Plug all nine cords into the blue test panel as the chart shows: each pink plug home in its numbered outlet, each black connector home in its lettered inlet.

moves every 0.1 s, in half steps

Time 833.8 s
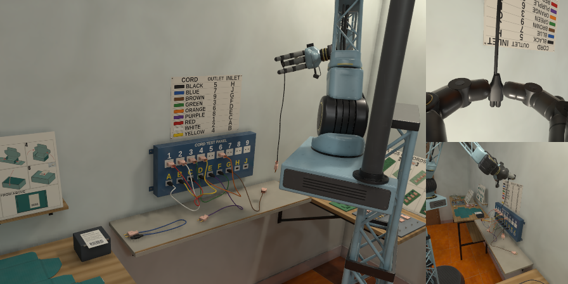C517 R590543719412530537461498408014t500480659i530602674m500517660r470594677e616457603

R553546557498514495500t500513492m500480488
R545552550498514495500t500515491i500497501m500478486
R540560543498514495500i500496502
R534566537497512494500t500516491i500495502m500477486e516528536
R526574531497510494500i500496502
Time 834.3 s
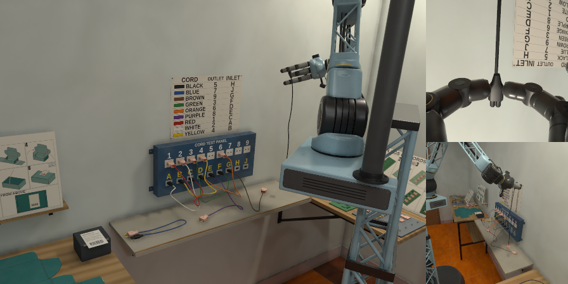C517 R603558732418536546451498413014t500480659i530598675m500517660r470594677e620465615

R521580528495510493500
R512588520494508490500
R500594512494506490500
R494598503494506490500
R488598498492506489500
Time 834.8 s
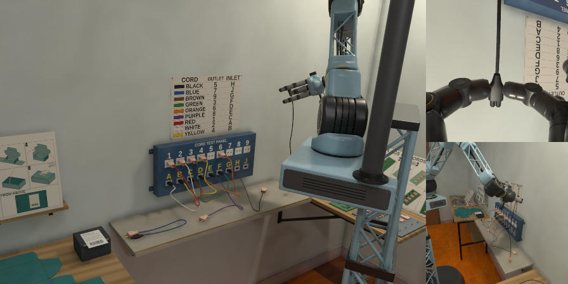C517 R606583737424544548445498416014t500480659i530595676m500517660r470594677e620474626

R482598492491506488500
R479598488492506486500e485522526
R480598487490506485500e484522525
R478594486489506487500e479524525
R475588486489506487500e475522525
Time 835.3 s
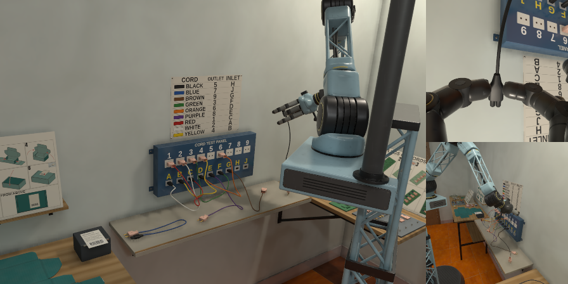C517 R601610734432556547441497419014t500480659i530595676m500517660r470594677e616481634

R476584485490506485500e474520522
R479574484490504485500
R481566485491504488500
R482556488492504489500
R483548489493504492500
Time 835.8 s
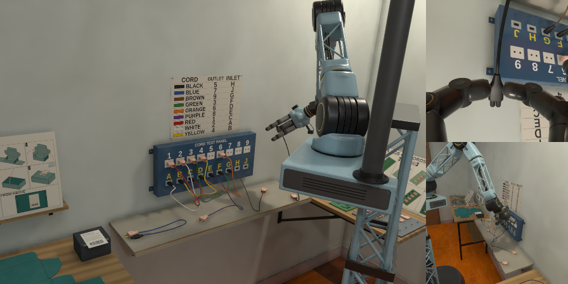C517 R596628730440566545438497421014t500480659i530595676m500517660r470594677e610487640

R485540490495504493500
R489534491495502493500t500514491i500499500m500479488
R492526493496502495500t500512492i500498500m500482490r500499500
R496518495497502496500t500509494i500497501m500487493r500498501
R497510496t500508495i500499500m500488495r500499500
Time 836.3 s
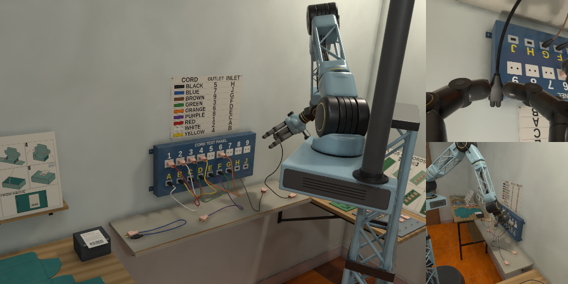C517 R593638728445572543436497423014t500480659i530593677m500517660r470593677e606490642

hold
Ri500501500m500488494r500501499
hold
hold
hold
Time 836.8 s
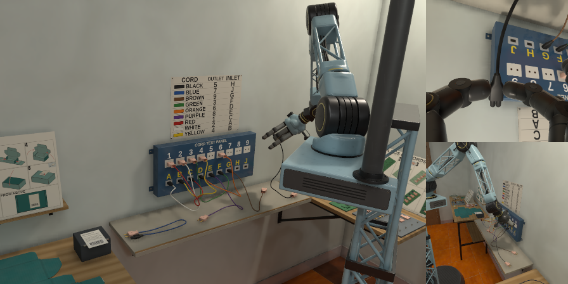C517 R593639728446572543436498423014t500480659i530594677m500517661r470594676e606490642

hold
hold
hold
hold
hold
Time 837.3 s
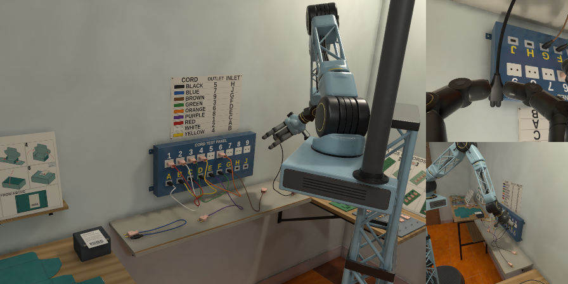C517 R593639728446572543436498423014t500480659i530594677m500517661r470594676e606490642

hold
hold
hold
hold
hold
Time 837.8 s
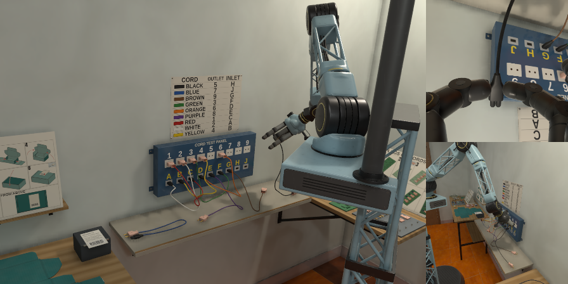C517 R593639728446572543436498423014t500480659i530594677m500517661r470594676e606490642

R498502499498500499500
R485516494496502495500
R469532490491504491500
R454548484485506485500m500486492r500501500
R446558482482506483500
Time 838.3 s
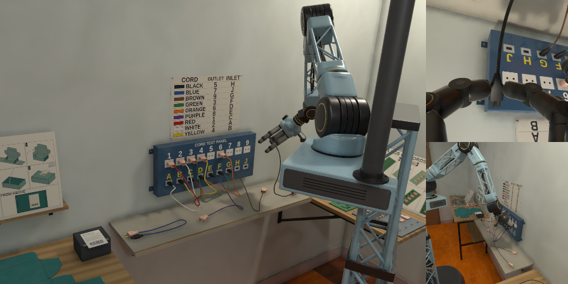C517 R587645726451578540434497425014t500480659i530594677m500517661r470594676e599491643

R441564479482506483500t500509495i500501499m500484491
R441564479483508481500t500511494m500482489
R441564479481508480500t500512493m500480488
R440564480481508480500t500514492m500478486
R438566480481508480500t500515491m500476484
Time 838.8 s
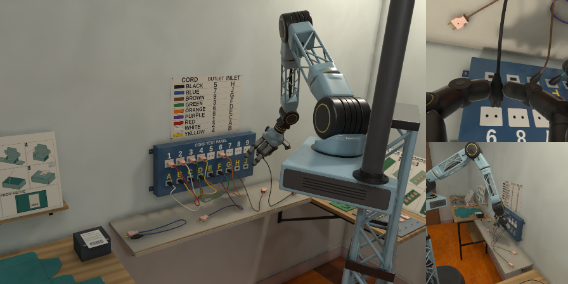C517 R572663720467590528429495430014t500480659i530595676m500517661r470595676e579499646

R438566480481508480500
R441566479481508480500
R442564484483506481500
R447554500487504486500
R455542519493504492500t500514491i500499501m500478486r500499500
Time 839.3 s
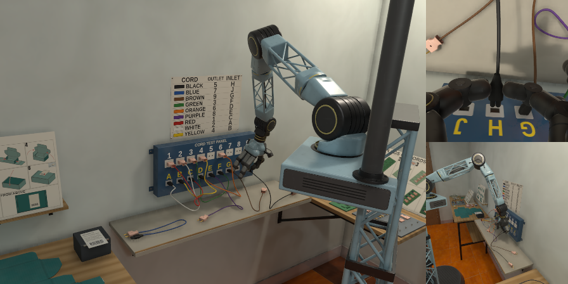C517 R557680717483598514424496435014t500480659i530595676m500517661r470595676e551516645

R468528528498502495500m500477486
R478518527t500513492m500479487
R487508516t500510494i500498501m500484491r500499501
Rt500508495m500488493
Ri500499500
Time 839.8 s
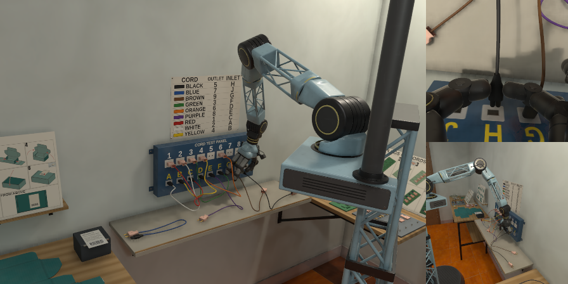C517 R551685722486598513423498436014t500480659i530593677m500517661r470594677e544524645

Rr500500499
Ri500501499r500501499
hold
R502500501
hold
hold
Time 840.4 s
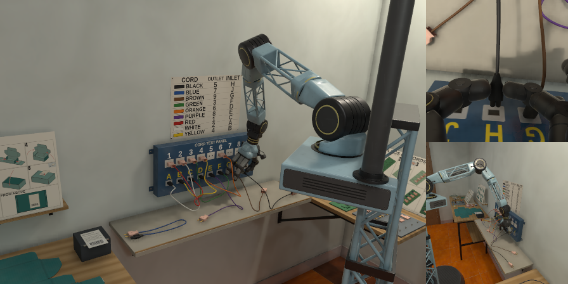C517 R552685722486598513423498436014t500480659i530594676m500517661r470594676e544524645

R501500498
hold
hold
hold
R495498504498502499500
R491496511496502495500
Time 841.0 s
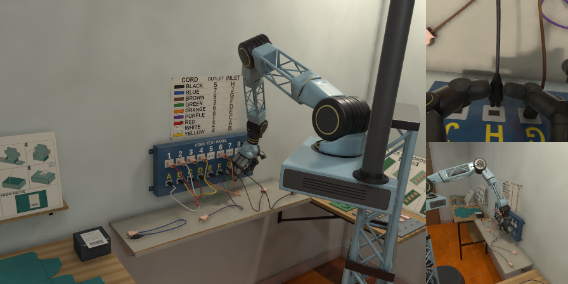C517 R551685722486598513423497436014t500480659i530594676m500517661r470594676e544525645

R488496514497502494500
R488496514497502494500
R492498510
R493500508
R496500507
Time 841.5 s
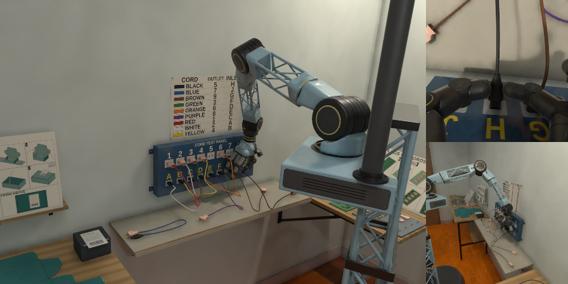C517 R549684725490599510422499437014t500480659i530594676m500517661r470594676e538529643

R497498505
R495498504
R495500504
R498500504
Ri500501500m500486492
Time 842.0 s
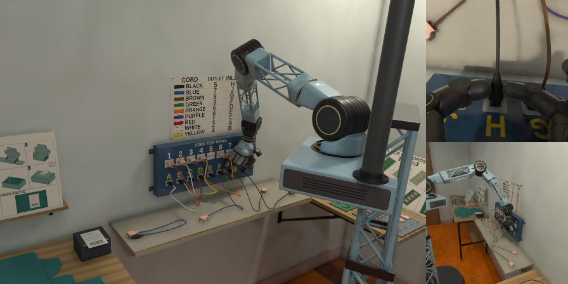C517 R548684726490599510422499437014t500480659i530594676m500517661r470594676e538530643

Rt500509495m500484491
Rt500511494m500482489
Rt500512493m500480487
R499500502502500501500t500514492m500477485
R499500502505500503500t500515491m500476484
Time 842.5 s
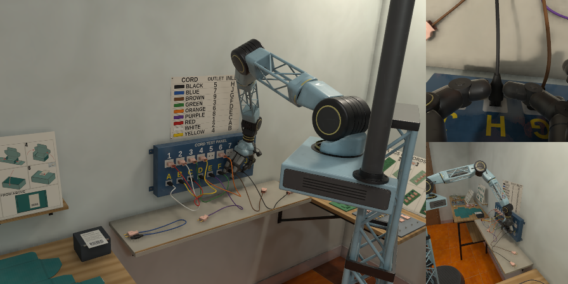C517 R548684726490599511422499437014t500480659i530595676m500517661r470594676e538530643

R499498502508500507500e527478508
R498496504511500509500
R498496504513500509500
R497496505512500511500
R498496504512500511500e565470522
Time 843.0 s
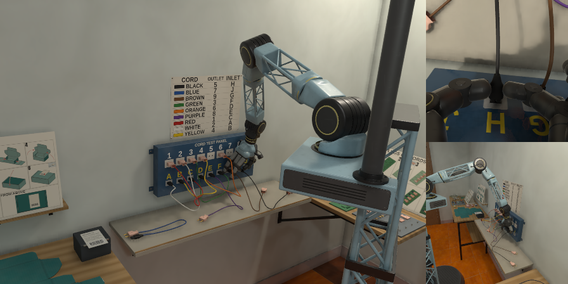C517 R548684727483596520422500437014t500480659i530595676m500517661r470594676e548523646

R498496504514500512500
R498496504514500512500
R499498502514500512500
R499498502512500511500
hold
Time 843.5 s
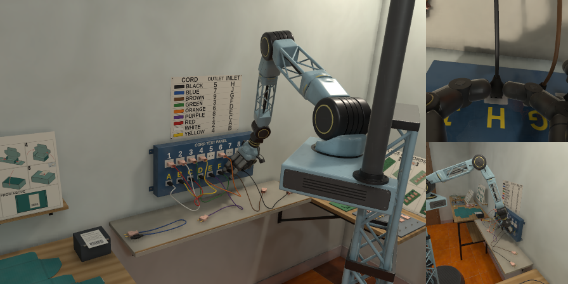C517 R548684727474591532423500437014t500480659i530595676m500517661r470594676e567517652

R499498502503502504500
hold
hold
R498500504
R496500507
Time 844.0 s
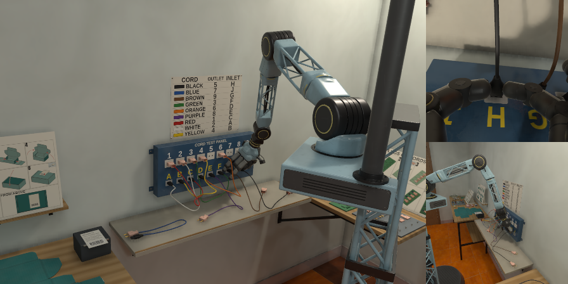C517 R548684727473590533423500437014t500480659i530595676m500517661r470594676e568517652

R495500509
R494500511
hold
hold
R496500507
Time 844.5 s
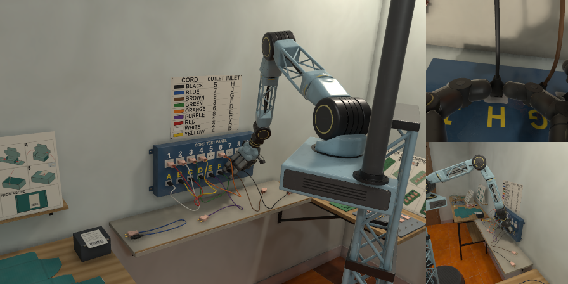C517 R548684727472590533423500436014t500481659i530595676m500518661r470595676e568518653

R497500505
hold
hold
R498498504497504501500t500512493i500499500m500479487
R497498501496504503500t500510495m500482490
R497498501495504504500t500508495m500485491
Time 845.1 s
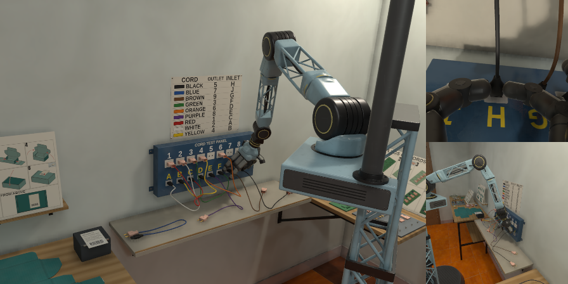C517 R547684727472590532423499436014t500480659i530594676m500517661r470594676e569517653

R498498499495504504500t500507496m500486492
R499498497494504503500m500487492
R497498496494504503500t500506496m500488493
R497496496495504504500t500506497m500489494
R499496497495504504500
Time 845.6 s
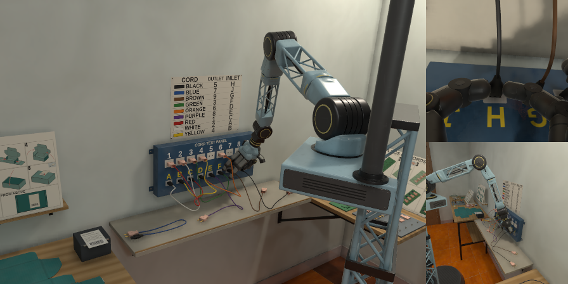C517 R547684727470591529422495437014t500480659i530594676m500517661r470594676e570517653

R498498499t500506497m500490494
R496498503
R495498504m500491495
R494498506t500505497
R494498506499504502500
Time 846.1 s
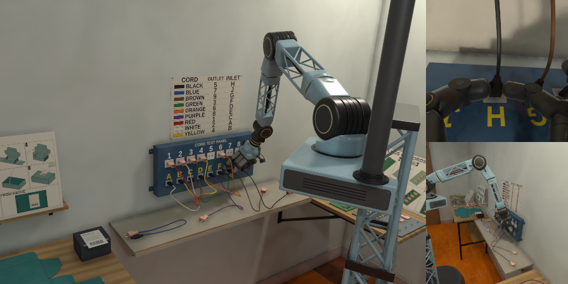C517 R547684727470591528422493437014t500480659i530594676m500517661r470594676e569518653

R493498508
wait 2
Rt500504498m500493496
Rt500501499m500498499
Rt500499500m500501500
hold
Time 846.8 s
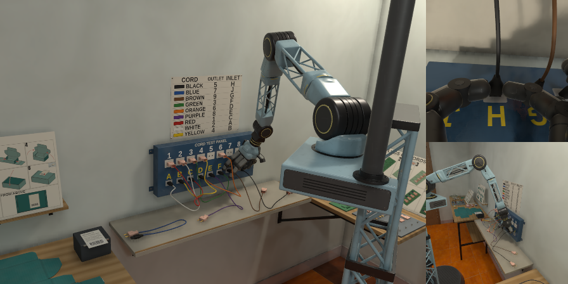C517 R547684727470591527423493437014t500479659i530594676m500517661r470595676e569518653

Rt500499500m500502500
Rt500498500
Rt500496500i500502499m500504500r500502499
Rt500497500r500503499
hold
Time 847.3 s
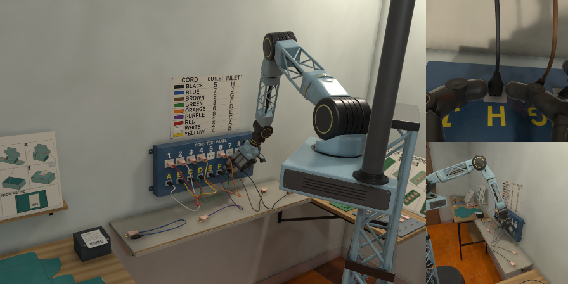C517 R547684727470591527423493436022t500476659i530595675m500521661r470595676e569518653

Rr500503499
Rr500503498
hold
Rr500504498
hold
R494500503
R495504497500506509500
R499506490499506513500e545500514
R505508487499506513500e547504514
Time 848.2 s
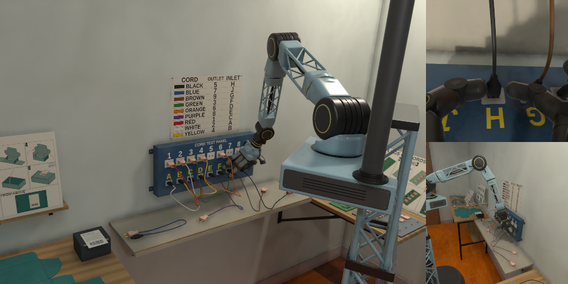C517 R547684726465589528423489437023t500476659i530595675m500522661r470598674e574518655

R508510486500504512500r500502499e539506512
Ri500510495r500508496
Ri500515492r500513493
Rt500501499i500519489r500515491
R501500498502500501500t500503499i500522485m500498499r500520486
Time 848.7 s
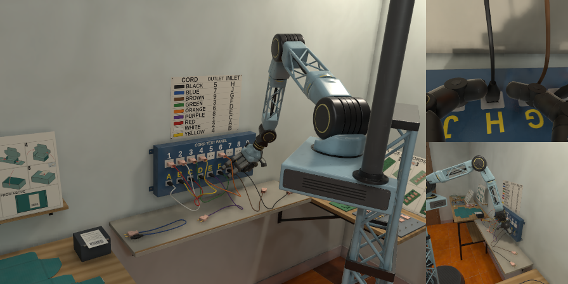C517 R547686725461588529423486438023t500476659i530611667m500522661r470612667e579519656

Rt500506499m500494499
hold
Rt500501500m500495500
Rt500498500m500495500
Rm500495501
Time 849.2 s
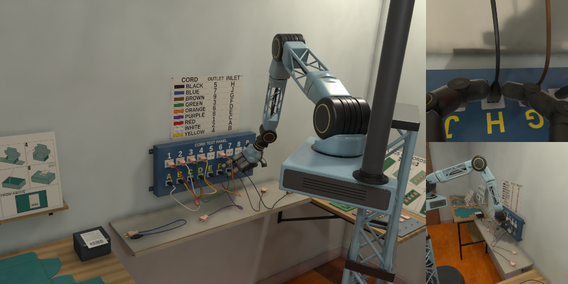C517 R548686725461587529423486438012t500479658i530625657m500514660r470623658e579519656

Rm500495500
Rm500495500
Rt500502499m500498499
Rt500507497i500498502m500492495r500499501
Rt500510495i500493506m500488492r500494505
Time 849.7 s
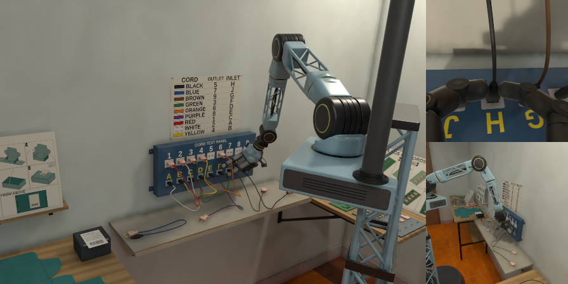C517 R548686725461587529423486438010t500478658i530624658m500511660r470623659e579519656

Ri500492507r500490508
Rt500511495i500491507m500486492
Ri500492506r500492506
Rt500512495i500492506m500484491r500492505
Rt500513494i500492505m500482489r500492505
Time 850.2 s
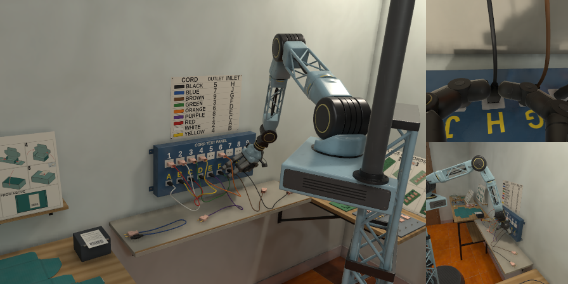C517 R548686724461587529423486438008t500480658i530613666m500512661r470610669e579519656

R496498503t500514493i500492505m500480487r500492505
R496496503t500515492i500493505m500477485r500492505
R496496503i500492505m500476484r500493504
R493496505t500515491r500496502
R491498509t500516491i500499500r500498501
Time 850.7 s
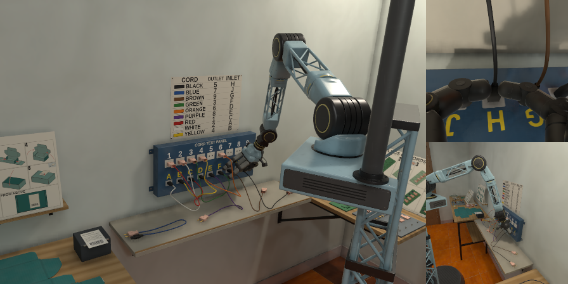C517 R548685725461587529422486438008t500481658i530602674m500511661r470600674e579519656

R489498512i500499500r500498501
R488500514i500498501r500498501
R484498516
R484500516i500496502
R487498516
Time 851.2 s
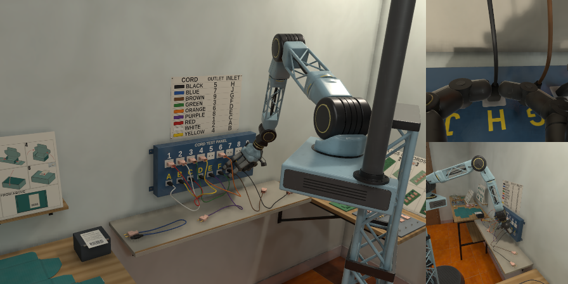C517 R547685726462588529422486439008t500481658i530599675m500512661r470598675e579519656

hold
R489500512i500498501r500499500
R491498509
hold
R491500509i500499500r500497501
hold
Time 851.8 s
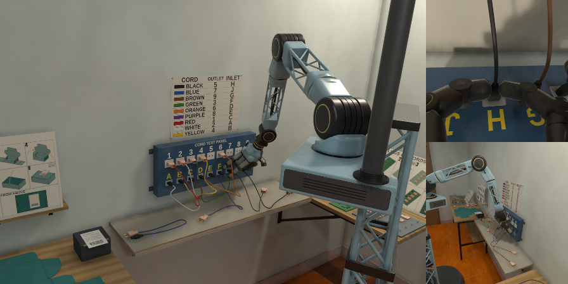C517 R547685726462587529422486439008t500481658i530597676m500512661r470597675e579519656

hold
R493500505t500508496m500487493r500501500
R494498503t500499500m500499500
Rm500501500
Rt500499500
Rt500499500m500501500
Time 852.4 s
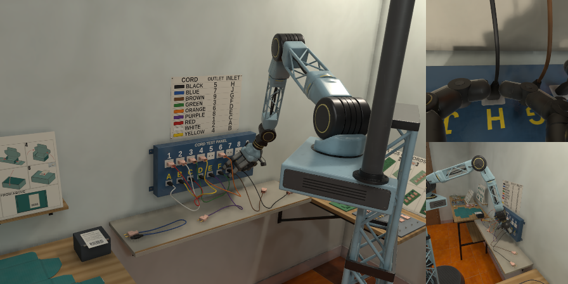C517 R547685726461587529423486438010t500480658i530597676m500513662r470596676e578519656

R501498498t500499500m500501500
R509486487t500495500i500502499m500506500r500502499
R519472474t500498499i500509495m500504499r500510494
R529470456t500499500i500518490m500504499r500516491
R537474445t500502500i500519488m500501499r500516490
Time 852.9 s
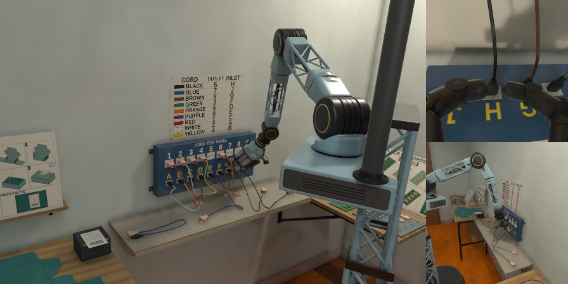C517 R550680721461587530423487438017t500477658i530605671m500517661r470604672e580513654

R539478437504500502500t500503500i500517488r500516489
R538474432507500504500t500503500i500511491r500513490
R531470428514500508500i500508494r500510492
R526466428519502511500i500505496r500506495
R521466425522504510500t500501500
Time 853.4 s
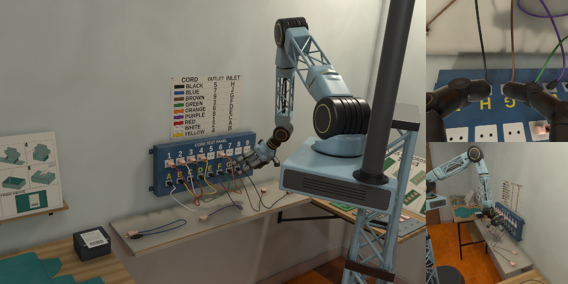C517 R559672703457582538423489438014t500480658i530624658m500517660r470622659e578503648

R511466422524502511500r500502498
R493472421521502512500
R475482422518502510500
R456496427513502509500
R441504433510502508500e457522499
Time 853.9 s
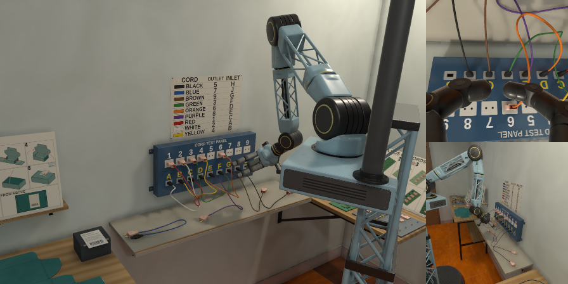C517 R556665682452570553422493438014t500480658i530625657m500517660r470624657e569503645

R434508438506502506500
R431510443505502507500
R425516463505500507500m500499500
R423524487504500505500
R429528518
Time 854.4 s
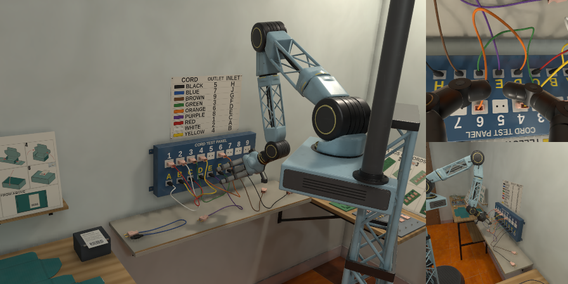C517 R537669671449565557421492439013t500480658i530625657m500517660r470624657e554510643

R437530543e475526500
R443530558e485524506
R448528561e485524506
R451522555e487518502
R456516551t500499500m500502500e490516501
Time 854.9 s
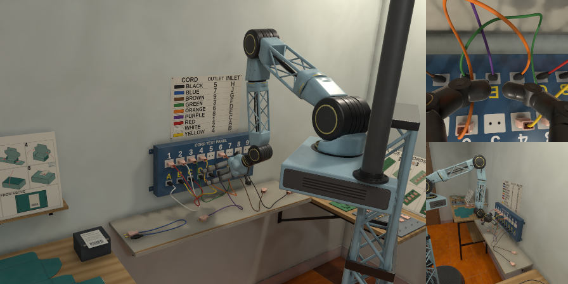C517 R521677685449564557421492439013t500480658i530625657m500517660r470624657e549516644

R463508546t500496500m500504500e493512501
R469506540
R472504535t500496500
R475502532t500497500
R487502520
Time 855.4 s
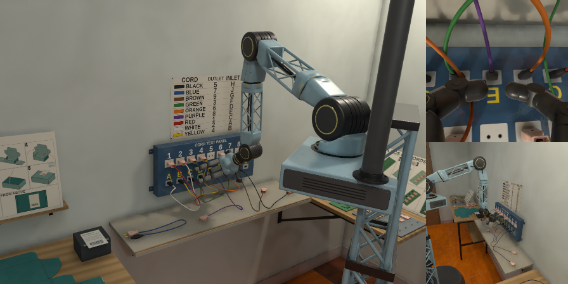C517 R513679696449564557421492439021t500477658i530625657m500520660r470624657e547519644

R496500507
Rt500499500
hold
R497502501
R493510508
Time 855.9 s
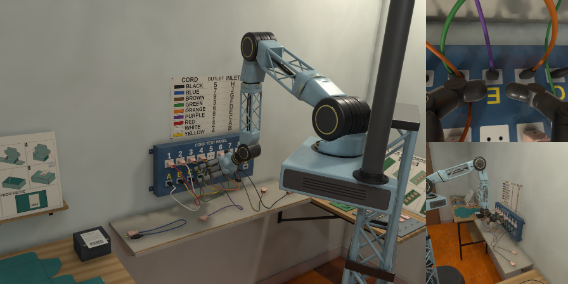C517 R512679697449564557421492439022t500476658i530625657m500520660r470624657e547519644

R490518515t500501500
R489524517
R493526512
R496518507
R498508504502502501500
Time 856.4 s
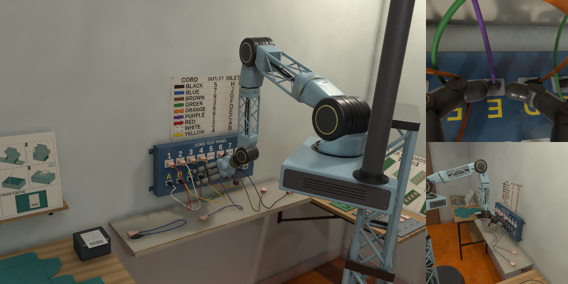C517 R510684700448564557422491438021t500477657i530625657m500520660r470625656e546524646

hold
Rt500501501m500498500
Rt500505501m500495500
Rm500495500
Rt500505500m500495500
